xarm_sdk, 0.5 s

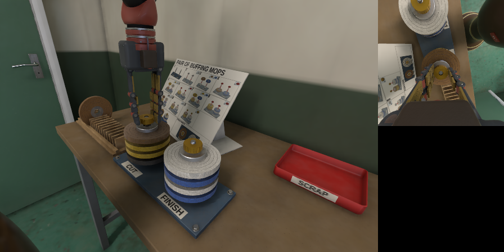R 483 -114 159, 0 0 -100, -75 66 0, 39. Base. Camera 87 -328 344, 87 21 -44, 25 -97 4
arm.set_servo_cartesian([482.6, -114.2, 158.9, 179.8, 0.1, -131.0])
arm.set_gripper_position(250)
base.move(0.0, 0.0, 0.0)

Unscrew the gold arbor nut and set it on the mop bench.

arm.set_servo_cartesian([482.8, -114.1, 159.1, 179.7, 0.1, -127.5])
arm.set_gripper_position(194)
